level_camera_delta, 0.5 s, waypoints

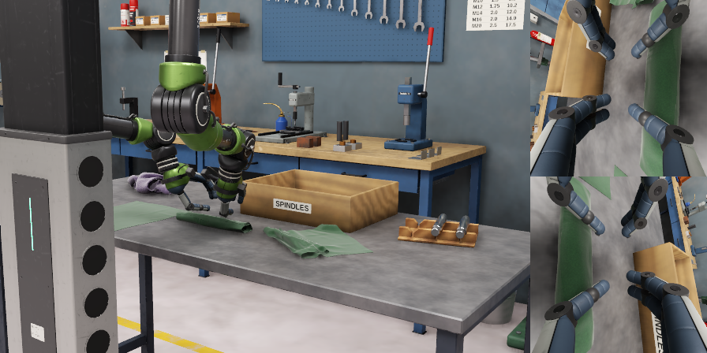R -87 396 1812, 6 62 78, 41 -73 55, 23, tips 0 -21 146, 12 19 146, -12 19 147. L -160 397 1866, 73 62 28, -41 73 -55, 24, tips 0 22 145, 12 -19 147, -12 -20 146. Base. Camera 458, 0 17 99, 100 0 0

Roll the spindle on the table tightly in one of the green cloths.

R486511480500500500499t500500500i500501500m500500500 L486511481500500500499t500498500i500500500m500500500 B500500500
